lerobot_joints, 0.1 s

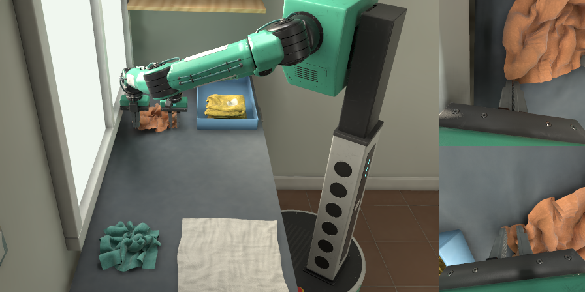R joints 45 -15 -56 45 29 -85 -77, 602 141 793, 0 0 -100, 82 58 -1, 19. L joints 66 33 -90 64 76 -70 -21, 689 281 830, -1 1 -100, -82 -58 0, 2. Torso joints 756. Base. Camera -443 1420 1782, 45 -70 -55, -83 -56 3
{"right_j1.pos": 45.3, "right_j2.pos": -15.3, "right_j3.pos": -55.6, "right_j4.pos": 44.6, "right_j5.pos": 29.0, "right_j6.pos": -84.7, "right_j7.pos": -76.7, "right_grip.pos": 17, "left_j1.pos": 66.0, "left_j2.pos": 32.9, "left_j3.pos": -90.1, "left_j4.pos": 63.9, "left_j5.pos": 76.4, "left_j6.pos": -70.1, "left_j7.pos": -21.2, "left_grip.pos": 2, "t1.pos": 756.3, "forward.pos": 0.0, "left.pos": 0.0, "turn_left.pos": 0.0}

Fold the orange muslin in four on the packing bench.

{"right_j1.pos": 45.2, "right_j2.pos": -15.2, "right_j3.pos": -55.7, "right_j4.pos": 44.5, "right_j5.pos": 29.0, "right_j6.pos": -84.5, "right_j7.pos": -76.8, "right_grip.pos": 13, "left_j1.pos": 66.0, "left_j2.pos": 32.8, "left_j3.pos": -90.1, "left_j4.pos": 63.8, "left_j5.pos": 76.4, "left_j6.pos": -70.1, "left_j7.pos": -21.2, "left_grip.pos": 3, "t1.pos": 756.1, "forward.pos": 0.0, "left.pos": 0.0, "turn_left.pos": 0.0}
